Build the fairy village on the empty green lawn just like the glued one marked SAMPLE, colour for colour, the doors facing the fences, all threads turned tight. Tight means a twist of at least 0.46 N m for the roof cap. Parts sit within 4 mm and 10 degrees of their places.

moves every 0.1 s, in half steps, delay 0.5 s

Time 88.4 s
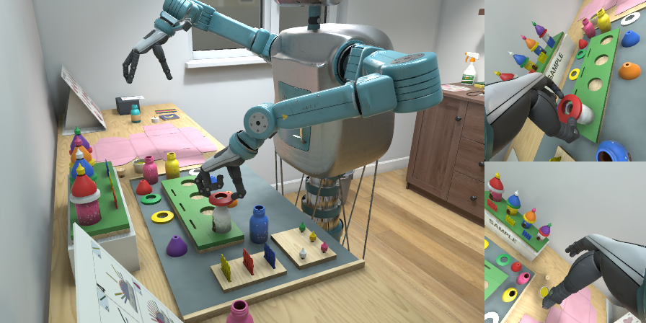C522 R432545533500600500408500460096t515488623i521606624m504606625e463504616 L487600445501600499597499475031t515485611i515422612m507455563e575530419

L500510500
L500510500
L500510500
L500510500
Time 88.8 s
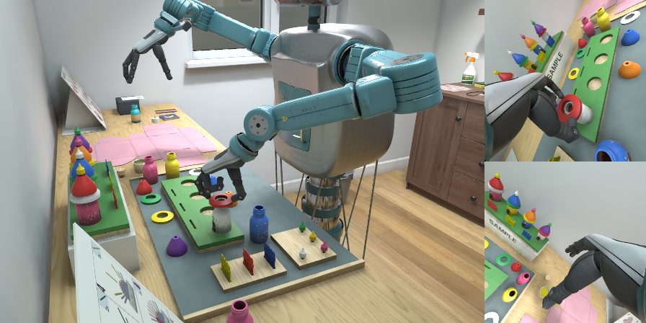C522 R432545533500600500408500460096t515488623i521606624m504606625e463504616 L487601445501600499597499475031t515485611i515422612m507455563e575530419

L500508500
L500508500
L500510500
L500508500
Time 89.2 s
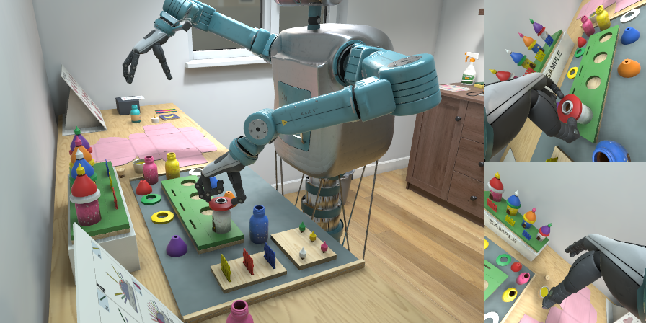C522 R432545533500600500408500460096t515488623i521606624m504606625e463504616 L487604445501600499597498475031t515485611i515422612m507455563e575531419

hold
hold
R513516482493500496500t500505501i500495501m500494500 Lt499497499i500503499
R525532461485500493500t500511501i500489501m500489500 L500500500t500501500i500501500
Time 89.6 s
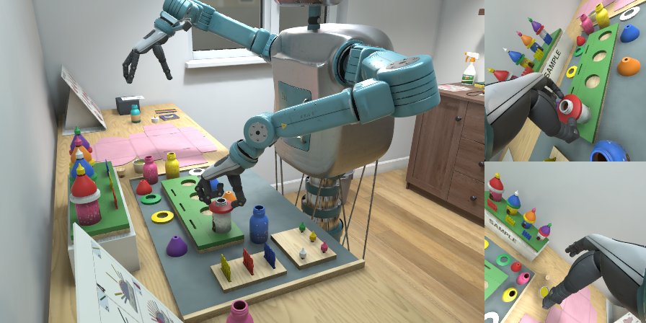C522 R432545533500600500408500460096t515488623i521606624m504606625e463504616 L487605445501600499597499475031t515485611i515422612m507455563e574532419

R537548445479500490500t500511501i500488501m500488500 Lt500501502i500499502
R543556434475500489500t500513500i500488500m500488500e487528478 Lt500502503i500498503
R547560429472500489500t500505500i500498500m500498500 Lt500503505i500497505
R548562428472500489500t500509500i500495500m500497500 L500500500t499502504i500497505
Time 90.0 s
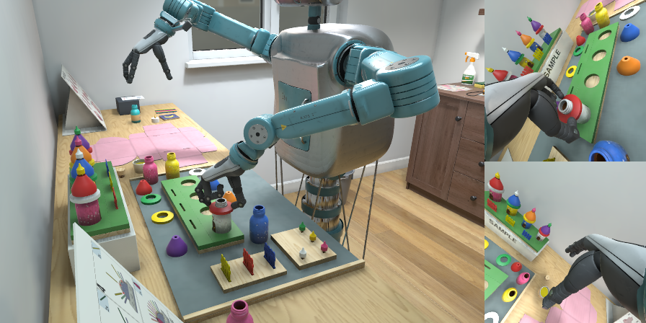C522 R433546532501600498408500460096t515489623i521604625m504605625e463504616 L487606445501600499597499475031t515485611i515422612m507455563e574532419

R548564428473500488500t500503500i500499500m500498500 L500498500t498505507i500497506m500501504
R548562428471500488500t500504500i500496500m500495500 L498490499t500505505i500495505m500500506
R547560429471500488500t500501500i500497500m500495500e490552465 L500468500t501504502m500500506
R548562428471500488500t500509500i500495500m500497500e493556462 L497452497500502500500i500498500m499500506
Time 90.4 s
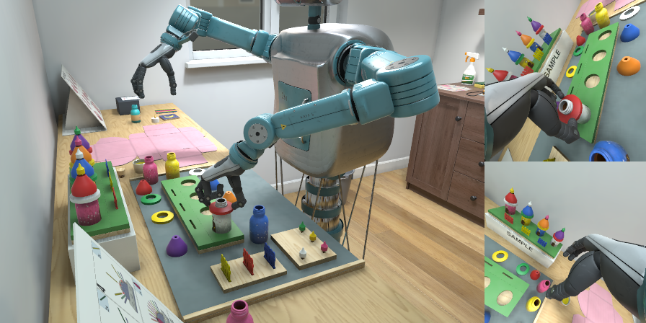C522 R441557519508598482408500460072t515504624i521590626m504591625e460510611 L487606445501600499597499475035t515487614i515419615m507455563e574531419

R548562428472500489500t501521498i500488499m500494499 L475464486500512500500m499501505
R548564428472500489500t500502500i500499500m500498500 L450490473500522500500
R545564428472500487500t500492500i500503500m500501500 L430518465502530501500m500500502
R545564428472500487500i500506500m500502500 L426538461502532501500
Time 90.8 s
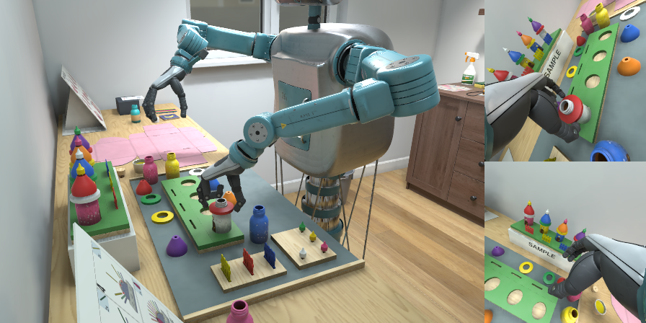C522 R452569503516591463408500460064t515508624i521587626m504587625e458521604 L487603445501600499597498475043t515493621i515413622m507456569e575531419

R548564428471500488500m500501500e519590456 L427546462502532501500
R548564428471500488500e528592455 L433544464499530502500
R548564428472500489500e538598456 L446536470499524502500
R547564427472500489500e549602455 L463524479499516502500
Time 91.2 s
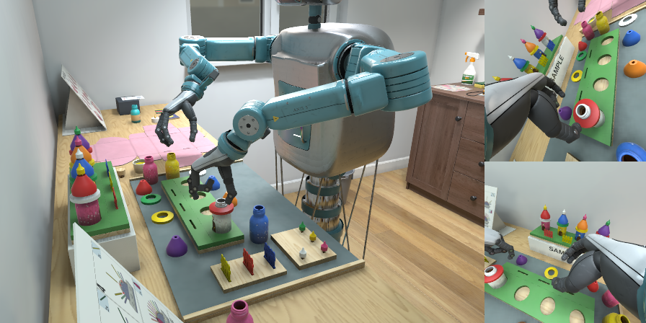C522 R462582487524581446408500460053t515515624i521583626m504584625e458536594 L478600440501600499592499462043t515493620i515413621m506457574e567530420

R548564428472502489500e560600454 L481512489499508502500
R547562427474502491500e571594453
R542558426481502494500e574570444
R534552429490500497500
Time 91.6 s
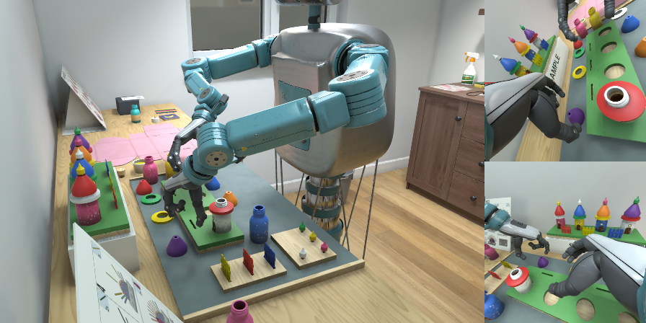C522 R472595471530566431408501460061t515509624i521585625m504585625e463555584 L465608433501600500582499443044t515493620i515413621m506456574e550540426

R526540441
R518530457
R507516477
hold
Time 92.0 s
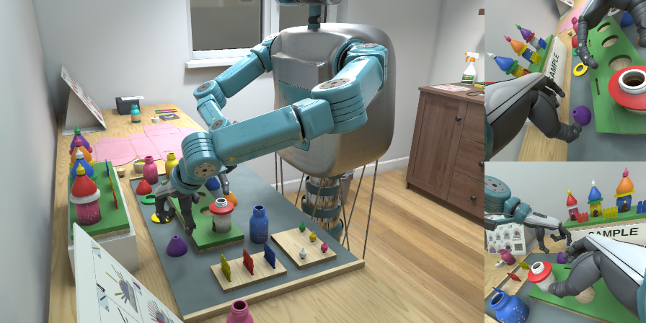C522 R482607455534551421408500460061t515509624i521585625m504585625e476573574 L462610432500600500580500440044t515493620i515413621m506456574e546542427

hold
hold
hold
Le503512500
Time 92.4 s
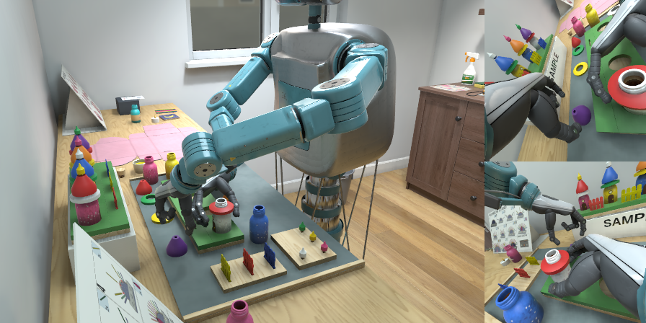C522 R487613446535550421409500460061t515509624i521585625m504585625e486576565 L462610432500600499580500440044t515493620i515413621m506456574e546542427

R500500500 Le504524501
Le504528501
Le506526502
hold
hold
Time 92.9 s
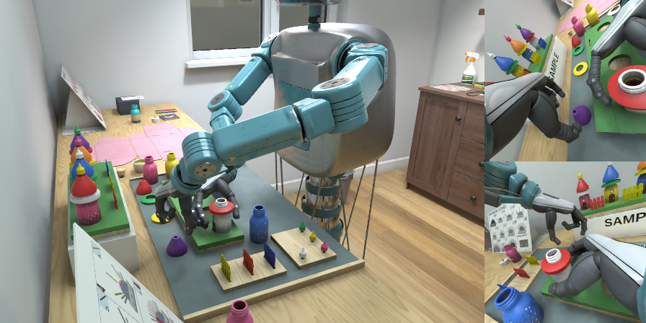C522 R486613446535550420408500460061t515509624i521585625m504585625e486577565 L462610432500600499580500440044t515493620i515413621m506456574e547542427

Le500508500
hold
hold
hold
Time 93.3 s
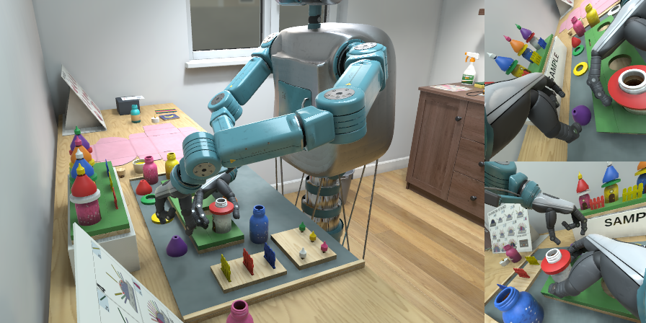C522 R486613446535550420408500460061t515509624i521585625m504585625e486576565 L462610432500600499580500440044t515493620i515413621m506456574e548547428

hold
Lt500501501i500498501m500500502
Lt500506503i502493504m499499516
Lt501512504i504488504m498485536
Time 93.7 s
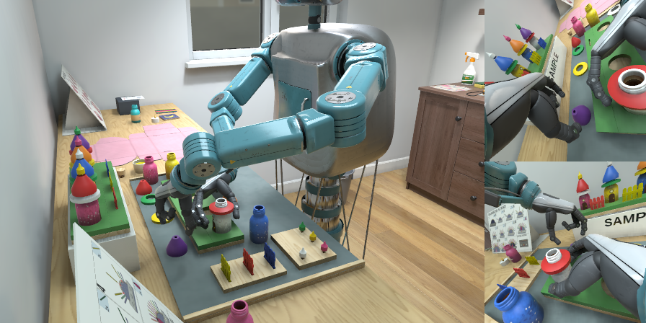C522 R486613446535550420408500460061t515509624i521585625m504585625e486577565 L462610432500600499580500440044t515493620i515413621m506456574e548548428

Lt498515502i505486502m498453546
Lt501511501i504493501m499442533
Lt501507499i503495499m500461513
Lt501503499m500479500
Lm500491499
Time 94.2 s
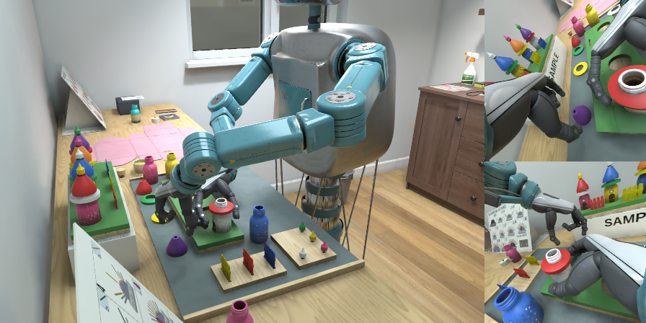C522 R486613446535550420408500460061t515509624i521585625m504585625e486577565 L462610432500600499580500440055t515500623i517405624m505455593e548548428

hold
Li500496499m500497500
hold
hold
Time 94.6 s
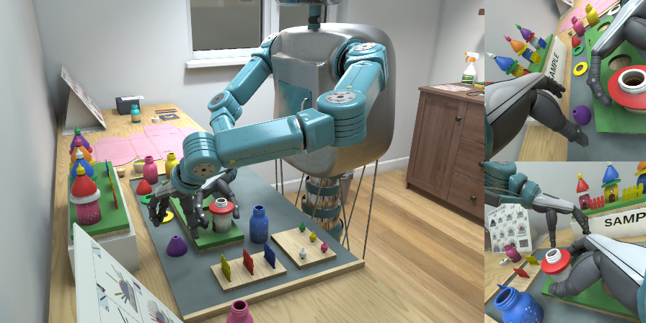C522 R486613446535550420408500460061t515509624i521585625m504585625e486577565 L462610432500600499580500440096t516512623i521398625m504400626e548548428

L500508500t500494502i500502501m500502500
L500516500502500501500t500487502i500509501m500507500
L500522500t500483501i500511501m500512500
L499526502i500511500m500512500
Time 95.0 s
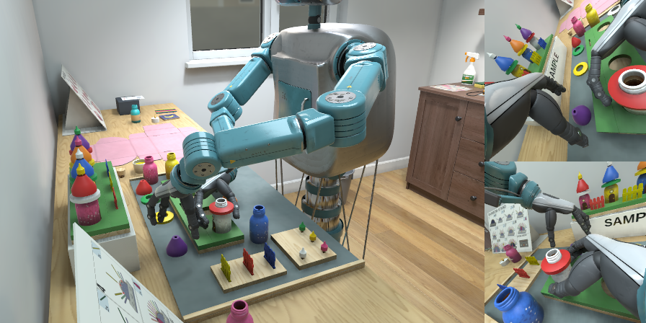C522 R486613446535550420408500460061t515509624i521585625m504585625e486577565 L462610432500600499580500440096t516512623i521395625m504394625e548548428

L499530502t499491500i500510500m500512500
L500532500500502500500i500509500m500511500
L500532500t500494500i500501500m500501500
L500530500t500499500i500500499m500501500
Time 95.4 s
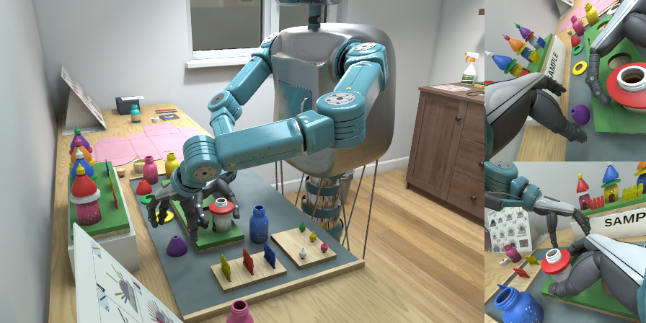C522 R486613446535550420408500460061t515509624i521585625m504585625e486577565 L462613432500600500580500440083t516500625i521404626m504401625e548550428

L499526502i500501500m500501500
L498520499t500497500i500504500m500504500
L500512500t500501500i500501500m501500500
Lt500496500i500503500m500501500
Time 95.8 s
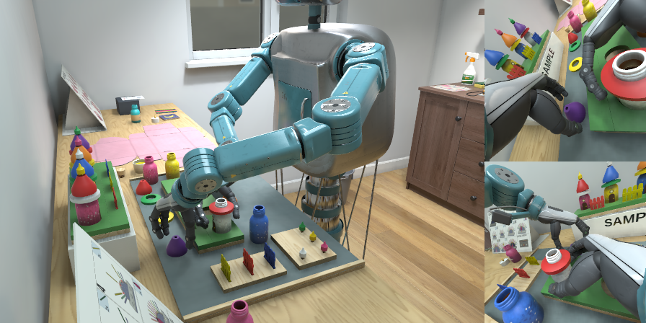C522 R486613446535550420408500460061t515509624i521585625m504585625e486577565 L462619432500600500580500440062t515491625i521414626m504413625e546553430

Lt500501500i500501500m500501500
Lm500502500
Li500499500m500502500
Rt500506500i500495500m500495500 Lt500495500i500506500m500506500
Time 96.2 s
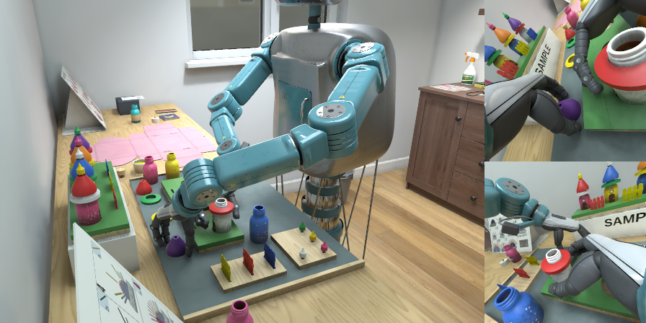C522 R487613446535550420408500460061t515509624i521585625m504585625e486577565 L462623432499600500580501440060t515490625i521415625m504414625e545555431

Lt500489500i500511500m500511500
Ri500495500m500495500 Li500511500m500512500
Rt500507500i500496500m500498500 Lt500489500i500505500m500505500
Rt500501500i500499500 Lt500495500i500501500m500501500
Lt501488498i500508498m500503499
Rt500498500 Lt502476495i499516496m500508498
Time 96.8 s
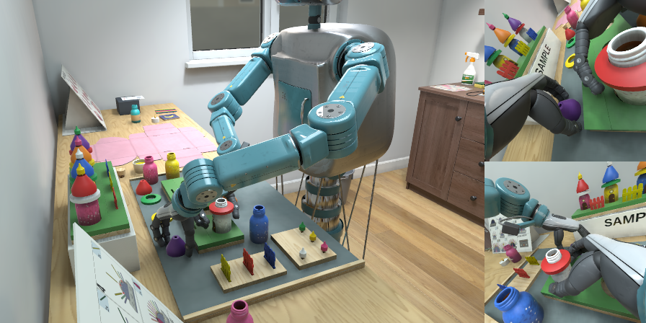C522 R487613446535550420408500460054t515513624i521582625m504582625e486577565 L462623432499600500580500440054t515489625i521422626m504419625e545555431

Lt503467491i499521494m500511497
L499488502i499519495
L499460502502498501500i499521494m500510497
L504424501500490500500t502473494i499519496m500509498
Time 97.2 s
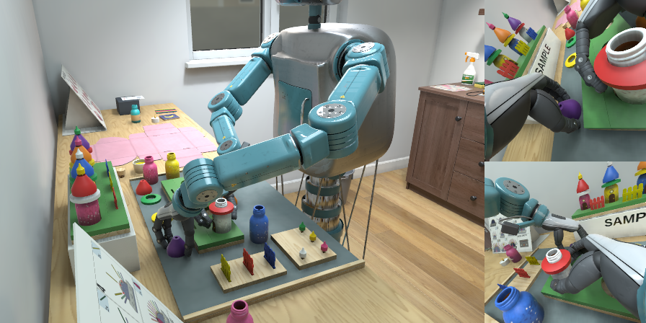C522 R487613446535550420408500460049t515516624i521579625m504580625e486577565 L462623432500600500580500440044t515486625i521427625m504426625e545555431

L513400506500474500500t501482496i500514497m500507498e548438462
L521406510500456500500t501484497i500512497
L528432513500442500500t501485498i500511498m501505499
L533458517503434500500
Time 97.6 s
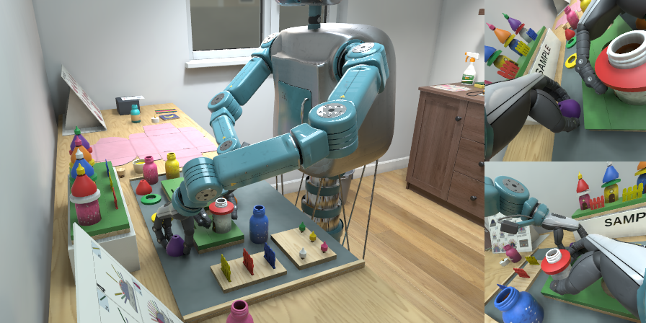C522 R486613446535550420408500460050t515515624i521579625m504580625e486577565 L462620432500600500580500440039t515483624i521429625m504428625e546554430

L533472520504430501500t501485498i499510498
L530480520503430500500i499509498e536494491
L531482519501426498500t501486498m500504499
L534482518500420500500
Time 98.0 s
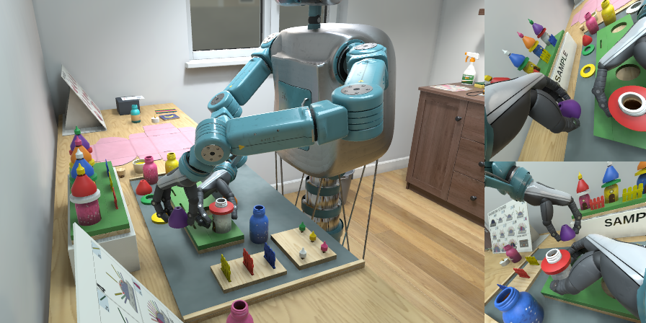C522 R486613446535550420408500460050t515515624i521579625m504580625e486577565 L466602433500600499594500465040t515484624i521429625m504429625e558542423

L536480520502418501500t500487498
L536478520502416501500
L534480518500416500500
L534480521498416499500t501486498e448494511
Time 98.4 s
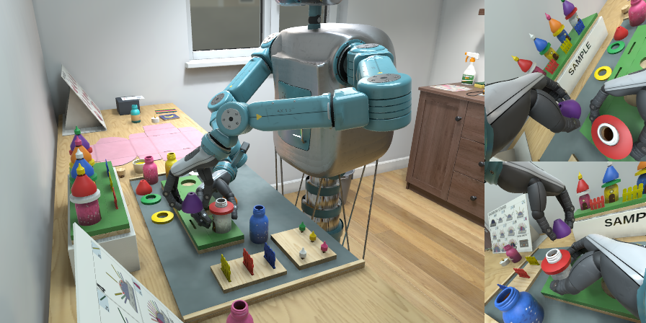C522 R486613446535550420408500460050t515515624i521579625m504580625e486577565 L473597437500600500599500514040t515484625i521429626m504428625e566539421

L534484521500420497500e443490515
L534490518500424497500e442496519
L524512512500446497500
L510536506500474497500
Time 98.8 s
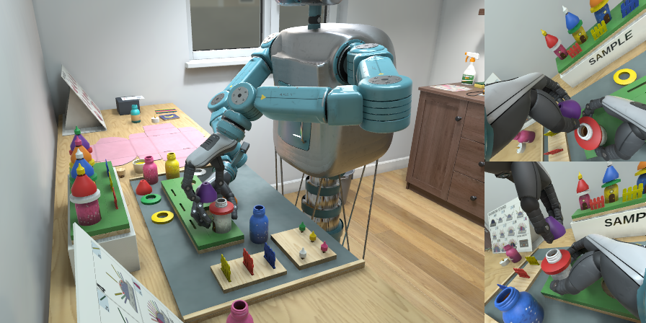C522 R486613446535550420408500460050t515515624i521579625m504580625e486577565 L480593441498600500574501567041t514484624i521429626m504428625e563540421

L503536503t502487498
Lt502489499i500507499
hold
L500500500t501489499i500507498
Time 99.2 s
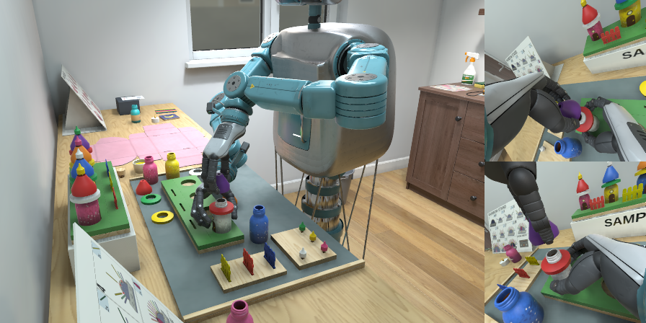C522 R486613446535550420408500460050t515515624i521579625m504580625e486576565 L486590445498600499535501594041t514484624i521429626m504428625e555539424

hold
L498502499
L498504496t501487498i499508498
L498508496500500503500t501486498
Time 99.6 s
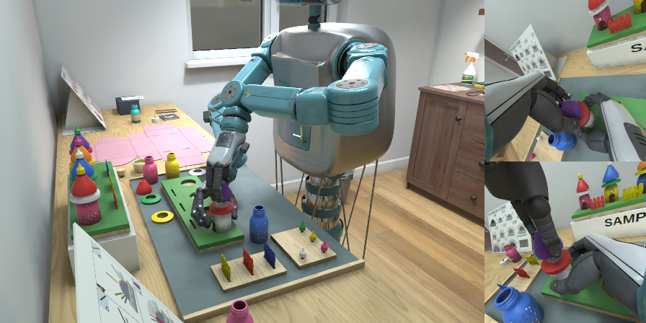C522 R487613446535550420408500460050t515515624i521579625m504580625e486576565 L487595445499600499529501596041t515485625i521429626m504428625e552541425

L498510496t501485498i499509499
L498510499
L500506500i500509498
L500504500t500486498
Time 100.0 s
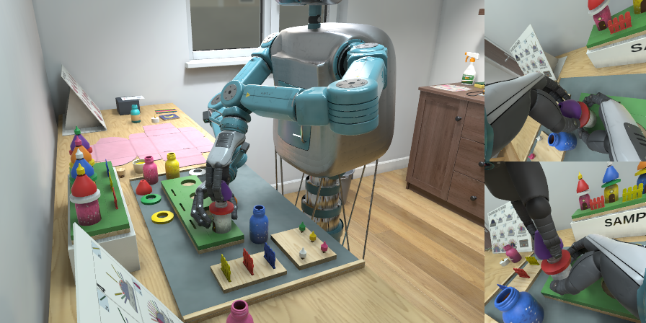C522 R486613446535550420408500460050t515515624i521579625m504580625e486576565 L487596445500600499529501596041t515485625i521429625m504429625e552541425

L500504500t500487498i500508498
L500504500
L500506500
L500508500t501487498
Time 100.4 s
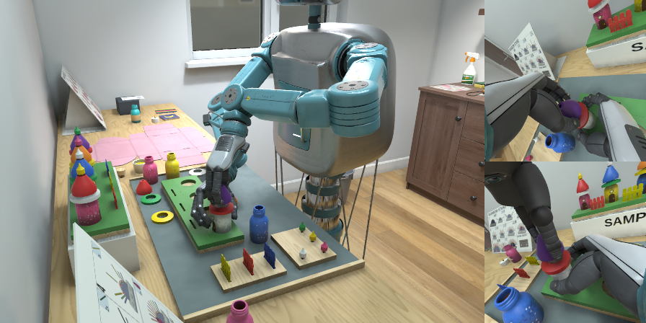C522 R486613446535550420408500460050t515515624i521579625m504580625e486576565 L486598445498600500529501596041t515484625i521429626m504428625e553542425

hold
hold
Rt500502500i500498500m500499500
Rt500507500i500493500m500493500 L500502500
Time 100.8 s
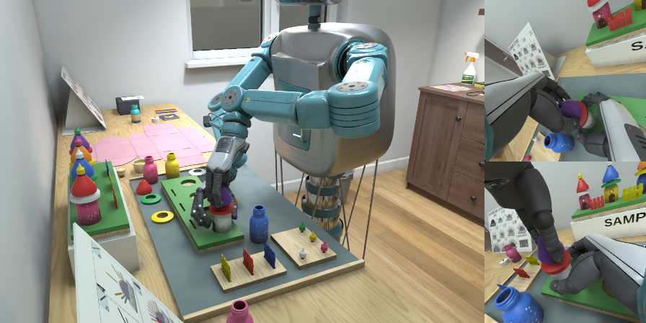C522 R486613446535550420408500460050t515515624i521579625m504580625e486576565 L486599445498600500529501596041t514484624i521429625m504428625e553543425

Rt500511500i500488500m500488500
R500500500502502501500t500501500i500499500m500501500
Rt500510498i500497499m500502499
R501500498500500500500t502523494i499490497m500498498
Rt503531490i499482495m500491497 Lt502486498i499509498m500505498
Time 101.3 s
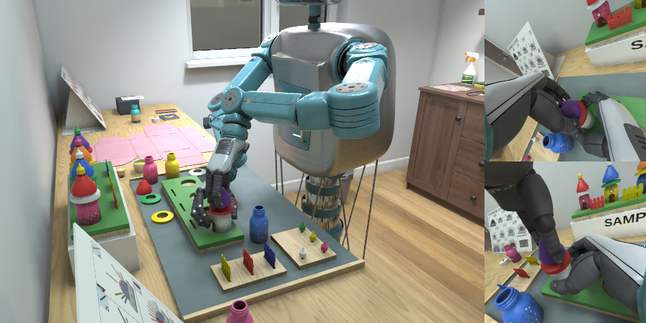C522 R486613446535550420408500460048t515515624i521578625m504579625e486576565 L486599445498600500529501596041t514484624i521429625m504428625e553543425

R497500500t503529491m500492498 L502502501500518500500t502484497i499511497
Rt503531491i500478494m500489498 L500502503500544500500t501482497i499512497m500506498
L500502503500572500500t500480496i499513496e563482478
Rt503531490 L500502503500596500500t499479496i499514496m501507498
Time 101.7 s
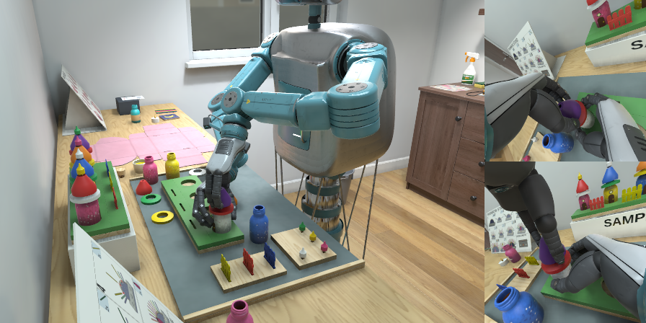C522 R487613446534550421408500461040t515519624i521574625m504576625e486576564 L486599444498600499529501596041t515484624i521429625m504428625e553543425

L500502503500608500500
L503502503499610502500t500478496i500515497
L503502503500602500500t500477496m500508498
L503502503502592501500e541478495
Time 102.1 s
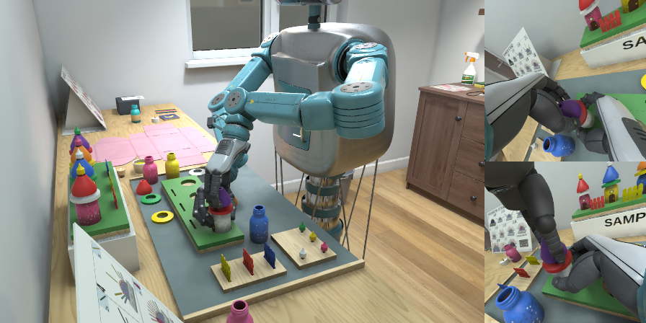C522 R487613446534550420408500460037t515521624i521573625m504574624e486576564 L486599445498600500548501588040t517484624i521429625m504429625e559542423

L503502500502584501500t500479496
L501502498502580501500t500481497i499514497m501507498
L501502498500576500500t500482497i499513497
L503502500500578500500t500484497i499512497m501506498
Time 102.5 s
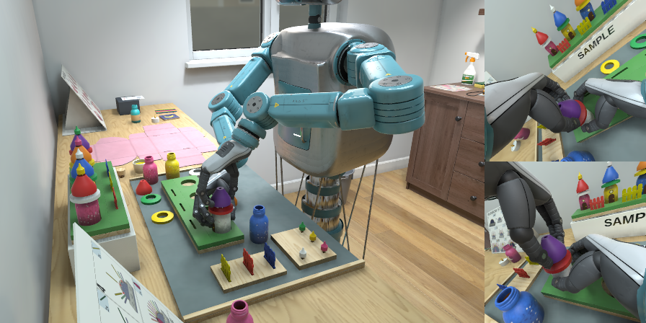C522 R487613446534550420408500461037t515521624i522572625m504573625e486576564 L486600446499600500595501532040t516484624i521429625m504429625e575538420

L503502500500582500500t500485497i499511497e466502503
L503502500502586501500
L503502500500594500500t501484497
L503502500500604500500t501481497i500513497m500507498
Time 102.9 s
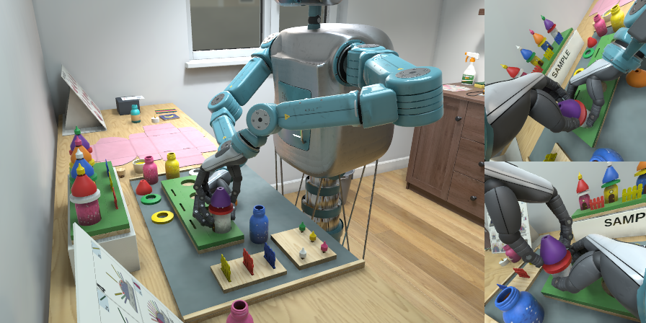C522 R487613446534550420408500461037t515521624i522572625m504573625e486577564 L487600446499600501596501474040t515484625i521429626m504428625e577536419

L503502500500610500500t501478496i500514497e404510523
L503502500500610500500
L501502498497610500500
L501502498497610500500t502479497e406500546
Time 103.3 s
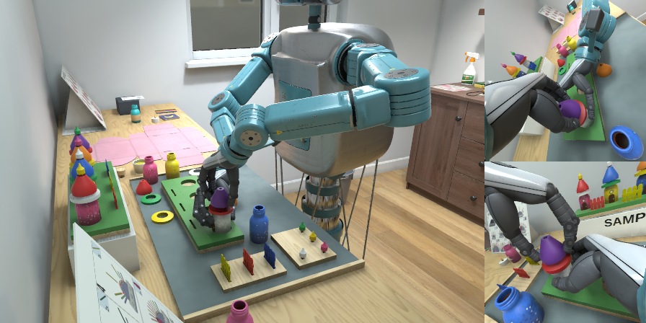C522 R487613446534550420408500461037t515521624i522572625m504573625e486576564 L487600446500600502565501424040t515484624i521429625m505428625e568538420

L501502498497610500500t502480497i499513497
L501502498498610499500i499512497
L501502496498610499500t501481497m500506498e440490543
L501502496497610500500i500511497
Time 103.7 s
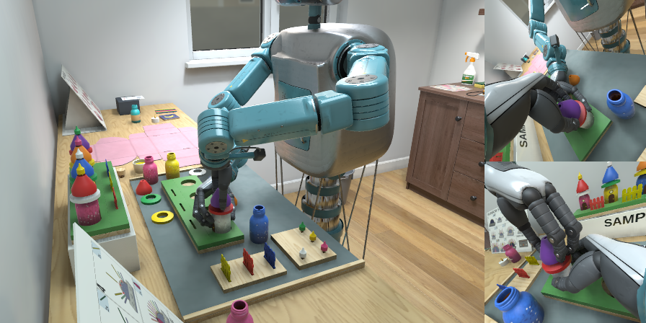C522 R487613446534550420408500461037t515521624i522572625m504573625e486577564 L488600446500600502494502400040t514484624i521430625m504429625e548540426

L500502497497598500500t500482497m500505499e468476525
L500502497497578500500i500510498
L500502497497548500500
Le496492502
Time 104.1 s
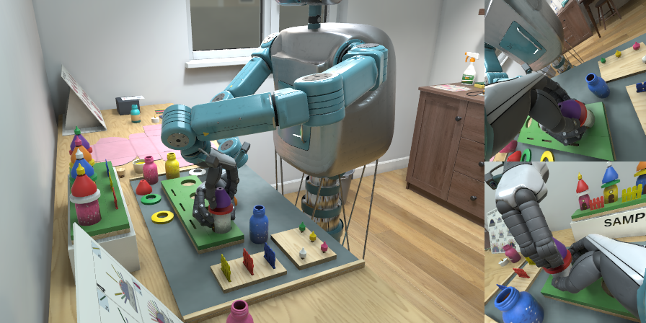C522 R487613446534550420408500461037t515521624i522572625m504573625e486577565 L488600446501600501425502433040t515485625i521430625m504429625e533539436

L498502499498506499500
Lt500483497m501504498
Li499509498
R498502499 L501502498t500489499i499506499m500503499
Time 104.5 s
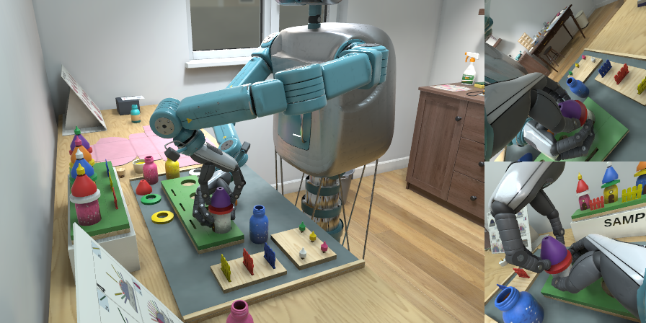C522 R487613446534550420408500461037t515521624i522572625m504573625e486576565 L488600445501600500401501485040t515485624i521430625m504430625e529536439

R498504499 Lt500498500i500501500m500501500
R498506499 L501502498499492502500t500501500i500499500m499500500
R498508499 L498504499497470500500t500501500i500499500m500498500
R500510500 L497506497498444499500t500501500i500498500m500497500
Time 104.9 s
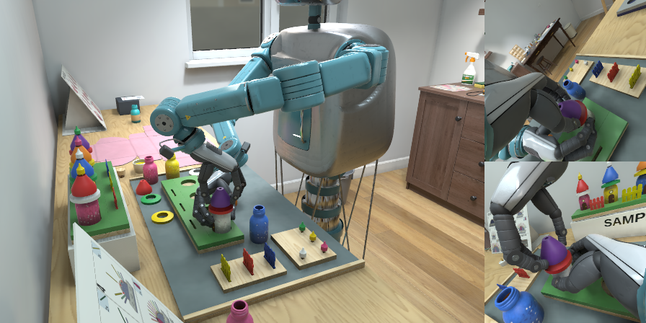C522 R487613446534550420408500461037t515521624i522572625m504573625e486577565 L488600445502600500400502495040t515485624i522430625m504429625e528535439

R500510500 L498508499501418498500t500501500i500497500m500497500e512514489
R500512500 L498506499501400498500t500505500i500490500m500491501e527512478
L498506499501392498500i500488500m500490501
L498504499503392500500t500503500i500492500m500492500
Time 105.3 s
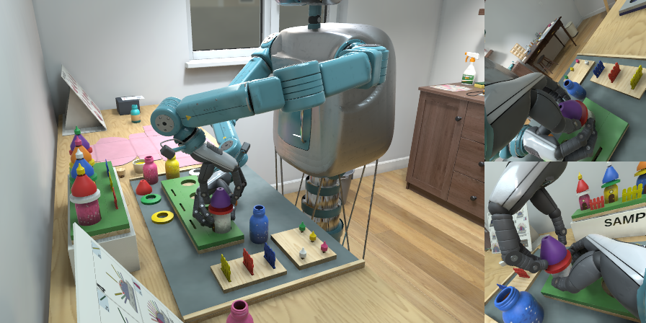C522 R487613446534550420408500460037t516521624i522572625m504573625e486577564 L488600445501600500401501486044t516488625i521429626m504429625e529535439

L498502499502392501500t500499500e584502448
L501500498502390501500t500498500
L502500501502390501500e606490449
L502500501500390503500
